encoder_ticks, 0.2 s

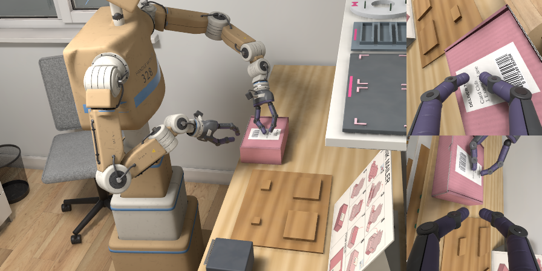R joints -1 28 -36 132 -9 -53 52, 381 -96 148, 72 47 -51, 61 -8 79, 14, tips 0 -16 146, 0 15 147. L joints 75 19 -97 66 -38 14 104, 492 36 91, 12 -65 -75, -79 39 -47, 14, tips 0 16 146, 0 -15 147. Torso joints 554. Base. Camera 580 -1662 1140, -16 83 -53, 99 13 -11
2032,2366,1640,3546,1946,1441,2641,14,0,-16,146,0,15,147,2901,2268,946,2804,1617,2205,3233,14,0,16,146,0,-15,147,554,0,0,2048

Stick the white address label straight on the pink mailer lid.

2033,2366,1640,3545,1945,1441,2643,14,0,-16,146,0,15,147,2888,2258,942,2782,1627,2210,3220,14,0,16,146,0,-15,146,554,0,0,2048
